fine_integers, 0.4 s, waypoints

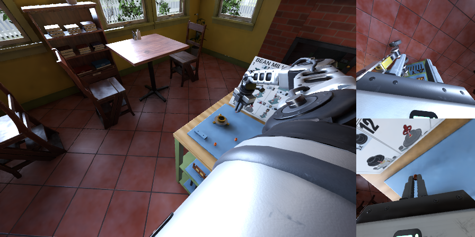R 281 -687 822, 0 0 -100, -94 35 0, 9. L 360 240 1003, 0 0 -100, 87 -50 -1, 52. Base. Head -42 47. Camera 99 -53 1342, 51 -46 -73, -67 -74 0
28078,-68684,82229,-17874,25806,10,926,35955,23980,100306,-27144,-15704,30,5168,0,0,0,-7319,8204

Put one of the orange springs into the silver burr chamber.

31931,-66309,88844,-14495,27844,-13,0,35944,23997,100311,-27147,-15706,28,5168,0,-3,0,-7313,8202
